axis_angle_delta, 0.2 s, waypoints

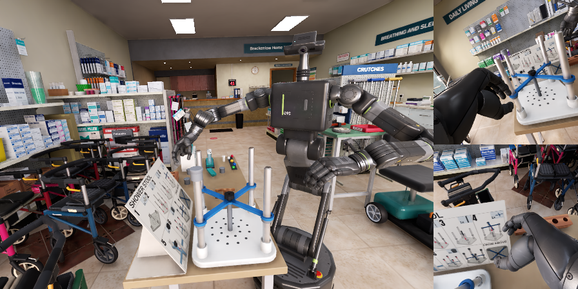R 556 -348 251, 46 39 -80, 33 -91 -26, 57, tips 14 11 124, 24 83 125, 6 83 125, -10 40 66, -21 39 60. L 460 201 248, 27 -54 -80, -71 45 -54, 13, tips 15 -33 124, 21 -60 125, 4 -60 125, -12 -61 121, -28 -63 110. Base. Camera 1100 361 552, -72 -64 -26, -66 75 -4

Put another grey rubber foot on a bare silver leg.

right position: -3.6 -3.4 -2.9; rotation: -0.25 0.12 -0.96 8.3; gripper: 5.7; thumb: 0.0 0.0 0.0; index: 0.1 0.0 0.0; middle: 0.0 0.0 0.0; ring: 0.0 0.0 0.0; little: 0.0 0.0 0.0
left position: 0.0 0.0 0.0; gripper: 1.3; thumb: 0.0 0.0 0.0; index: 0.0 0.0 0.0; middle: 0.0 0.0 0.0; ring: 0.0 0.1 0.1; little: 0.0 0.0 0.0
base: 0.0 0.0 0.0
